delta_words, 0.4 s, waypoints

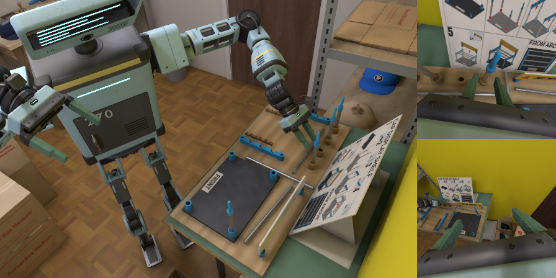R -321 427 467, 78 57 -27, -30 -5 -95, 110. L 280 807 770, 50 70 -51, -71 -1 -70, 35. Base. Camera 937, -7 70 71, 99 10 0

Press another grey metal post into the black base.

R right 0 L right 23 down 33 near 28 ccw 1
